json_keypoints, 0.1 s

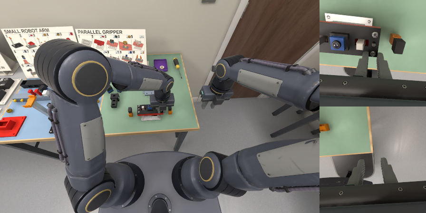R 337 -249 172, 0 0 -100, 0 -100 0, 32. L 381 -40 78, 0 0 -100, 2 -100 0, 16. Base. Head -4 58. Camera 41 -6 670, 53 -4 -85, -7 -100 0
{"right": {"points": [336.4, -248.6, 292.0, 336.7, -223.1, 171.9, 336.8, -274.8, 172.1]}, "left": {"points": [381.1, -40.4, 197.8, 381.0, -58.3, 77.8, 380.4, -22.3, 77.9]}, "base": [0.0, 0.0, 0.000], "head": [-0.071, 1.014]}

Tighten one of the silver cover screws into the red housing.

{"right": {"points": [336.4, -248.5, 292.0, 336.8, -223.2, 171.9, 336.9, -274.8, 172.1]}, "left": {"points": [381.8, -42.9, 198.4, 391.0, -58.4, 78.4, 372.7, -27.3, 78.4]}}
